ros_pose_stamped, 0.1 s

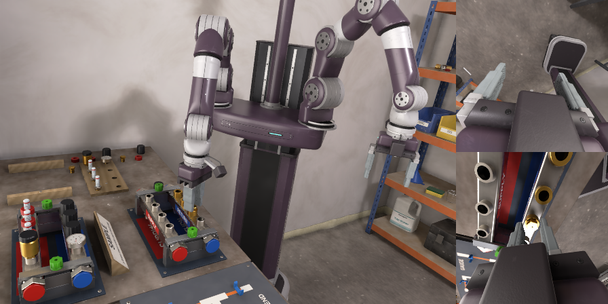R 454 -70 104, 0 0 -100, -98 17 0, 31. L 242 417 226, 0 0 -100, 0 -100 0, 94. Base. Camera 1235 276 600, -88 -30 -36, -35 93 10
right_pose: {position: {x: 0.4542, y: -0.0704, z: 0.1040}, orientation: {x: 0.642, y: -0.766, z: 0.000, w: 0.000}}
right_gripper: {position: 0.0307}
left_pose: {position: {x: 0.2418, y: 0.4172, z: 0.2261}, orientation: {x: 1.000, y: 0.000, z: 0.000, w: 0.001}}
left_gripper: {position: 0.0940}
base: {forward: 0.0000, left: 0.0000, turn_left: 0.000}

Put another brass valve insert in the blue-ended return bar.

right_pose: {position: {x: 0.4496, y: -0.0864, z: 0.1262}, orientation: {x: 0.652, y: -0.758, z: 0.000, w: 0.001}}
left_pose: {position: {x: 0.2417, y: 0.4174, z: 0.2261}, orientation: {x: 1.000, y: 0.000, z: 0.000, w: 0.001}}
